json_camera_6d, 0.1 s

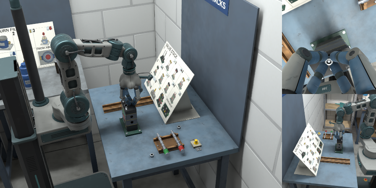R -45 32 1657, 6 84 54, -80 37 -48, 14, tips 0 -17 157, 16 0 157, 0 16 158, -17 0 157. Base. Camera 1080, -5 -84 -54
{"arm": {"position": [-0.045, 0.032, 1.657], "rotation": [0.603, 0.406, -0.687, -0.796, 0.366, -0.483], "gripper": 0.014, "thumb": [0.000, -0.017, 0.157], "index": [0.016, 0.000, 0.157], "middle": [0.000, 0.016, 0.158], "ring": [-0.017, 0.000, 0.157]}, "base": [0.000, 0.000, 0.000]}

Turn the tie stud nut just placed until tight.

{"arm": {"position": [-0.045, 0.032, 1.657], "rotation": [0.668, 0.374, -0.644, -0.742, 0.398, -0.539], "gripper": 0.020, "thumb": [0.000, -0.021, 0.157], "index": [0.020, 0.000, 0.157], "middle": [0.000, 0.020, 0.158], "ring": [-0.021, 0.000, 0.157]}, "base": [0.000, 0.000, 0.000]}
